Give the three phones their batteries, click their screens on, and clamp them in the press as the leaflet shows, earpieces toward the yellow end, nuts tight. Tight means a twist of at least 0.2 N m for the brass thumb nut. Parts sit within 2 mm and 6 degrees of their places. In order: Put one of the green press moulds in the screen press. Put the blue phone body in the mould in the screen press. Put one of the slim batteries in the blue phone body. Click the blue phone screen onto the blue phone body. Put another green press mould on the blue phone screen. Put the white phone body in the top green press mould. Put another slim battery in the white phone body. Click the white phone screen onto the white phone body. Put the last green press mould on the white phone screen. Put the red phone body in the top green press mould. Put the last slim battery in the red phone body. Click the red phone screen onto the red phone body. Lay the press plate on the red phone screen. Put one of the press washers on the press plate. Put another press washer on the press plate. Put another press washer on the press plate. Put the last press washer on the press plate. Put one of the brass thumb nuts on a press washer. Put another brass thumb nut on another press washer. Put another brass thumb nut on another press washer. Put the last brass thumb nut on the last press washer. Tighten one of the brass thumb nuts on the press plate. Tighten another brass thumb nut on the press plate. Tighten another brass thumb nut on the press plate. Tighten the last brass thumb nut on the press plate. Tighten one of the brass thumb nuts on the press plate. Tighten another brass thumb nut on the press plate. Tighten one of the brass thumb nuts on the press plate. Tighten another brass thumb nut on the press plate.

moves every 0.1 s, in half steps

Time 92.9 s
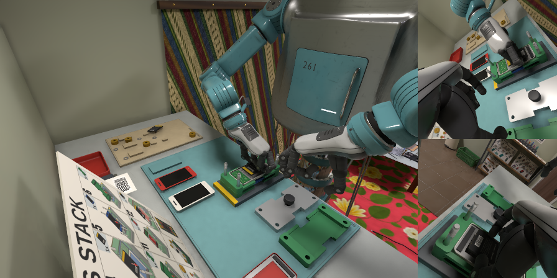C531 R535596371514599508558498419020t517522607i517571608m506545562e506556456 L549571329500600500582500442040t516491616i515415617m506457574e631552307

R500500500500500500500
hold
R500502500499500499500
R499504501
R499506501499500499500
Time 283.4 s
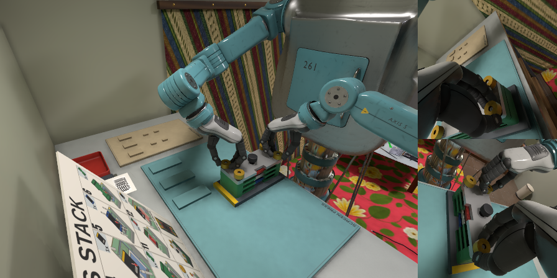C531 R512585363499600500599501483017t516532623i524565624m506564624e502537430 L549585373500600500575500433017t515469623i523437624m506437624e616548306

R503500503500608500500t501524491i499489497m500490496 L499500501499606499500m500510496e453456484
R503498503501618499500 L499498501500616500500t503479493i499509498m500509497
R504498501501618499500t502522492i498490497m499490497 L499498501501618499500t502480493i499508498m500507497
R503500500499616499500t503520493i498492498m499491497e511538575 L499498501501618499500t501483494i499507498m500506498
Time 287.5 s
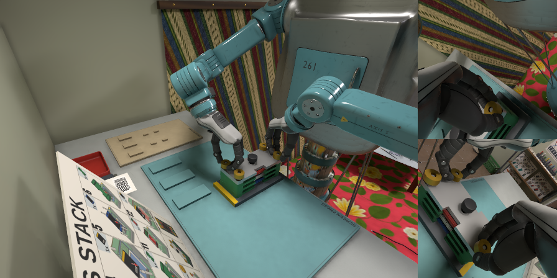C531 R512585364499600501571501430018t515532623i523564625m506565624e499543446 L549585373500600499524499403019t517470624i524437625m506436625e608541304

R501500499499616499500t502519493m499491496 L497498500500618500500t498488497
R501498499499616499500t501509498i500495499m500496499 L496498502500618500500t499494498i500503499m500502499
R503498497499614499500t500499500i500501500m501501500 L496498502501618499500t500501500i500500501m500501500
R500498497t500499500i500502500m501502500 L496498502501566499500t500501500i500499500m500499500
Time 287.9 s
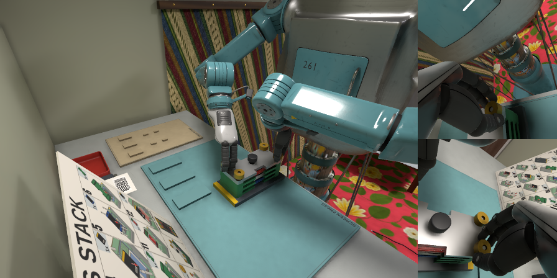C531 R513585364500600501499501400020t515530624i524564625m506566624e502550457 L549585373500600501446500416021t518472624i524436626m506436625e590537311

R499498499499476499500t500499500i500502500m501502500 L499498501499476499500t499502500i500498500m500498500
R499500499500410500500m500501500 L501500501497412500500t499502500m500497500
R497500500500388500500e481464461 L503502500500388500500i500498500
R497500500500384500500 L503500500501384501500
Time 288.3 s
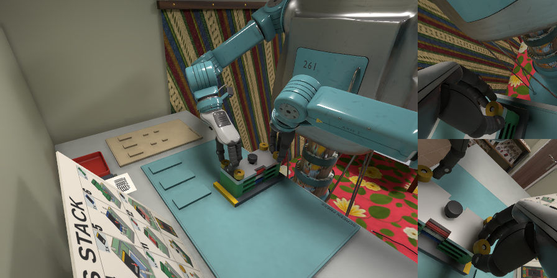C531 R512585364499600501556501417023t515529624i524566625m506567624e499546454 L548585373500600499505499400025t517474624i524434625m506433625e600539307

R500500500499382499500 L503500500501384501500
R500500500500382497500t500502500i500501500m500499501 L501500501501384501500t498495500i500503500m500504500e572538495
R500500500501382499500t500506499i499498500m500499500 L497500503501384501500t499495499i499502500m499501500
R499498499500404500500t502518495i499492498m500493498 L499500501501406501500t500486496i499506498m499505498
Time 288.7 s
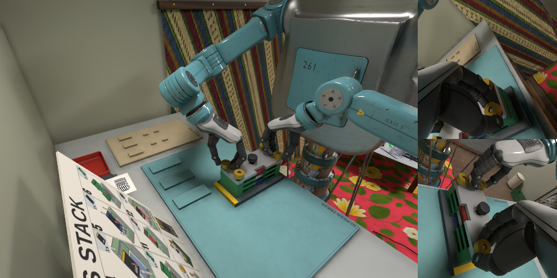C531 R512585364500600499599500487020t516531624i524566625m506566625e501538434 L549585373500600500577500436022t515472624i524436625m506436625e615546305

R503498500501488501500t503527489i498487496m500488495 L499500501501488501500t502479493i499509497m499508496
R503498503503570500500t502525490 L500500503499570499500t502481494i499508498
R503498503501608499500 L499500501499608499500t502481494i499508498m500508497e450454487
R504498501500616500500t502522492i499490497m499491496 L499498501500616500500
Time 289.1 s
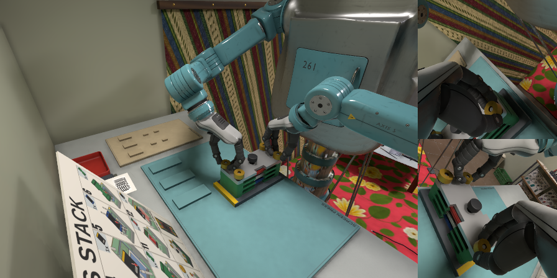C531 R512585364499600501583501444017t515533623i524565624m507565624e500541441 L549585373500600499540499409018t516470624i524438625m506437624e611542304

R503498500500618500500t502520493m499491497 L499498501501616499500m500506498
R503498500499616499500t502517494i499492498m500493497e512540573 L499500501501618499500t500485495i499506498m500505498
R504498498499616499500t501507498i499497499m500497499e529550548 L497498503501618499500t500494498i499503499m500502499
R503498497497614500500t501500500i499501500m501500500 L497498503500616500500t500501500i500499500m500499500
